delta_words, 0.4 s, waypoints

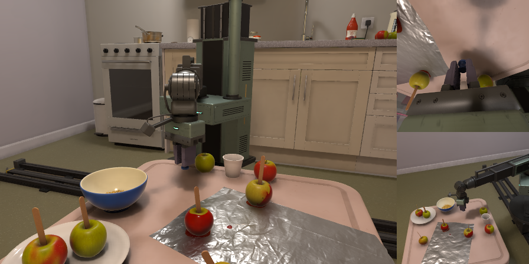R -34 247 675, 0 100 0, -72 0 69, 16. Base. Camera 337, 0 25 97, 100 0 0

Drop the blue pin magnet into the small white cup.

R right 96 away 73 cw 2 close 3 B500500500
